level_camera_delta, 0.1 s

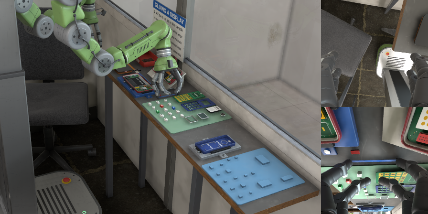R 84 936 1772, 20 90 -38, 88 0 47, 79, tips 18 -48 146, 18 47 146, -18 15 142, -18 -15 142. L -297 883 2175, 0 100 0, 57 0 -82, 126, tips 18 74 147, 18 -74 147, -18 -74 147, -18 74 147. Base. Camera 961, 2 49 87, 100 -5 0

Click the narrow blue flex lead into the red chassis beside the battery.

R500492499500500500485t500520498i500471496m500500500r500501500 L500500500 B500500500
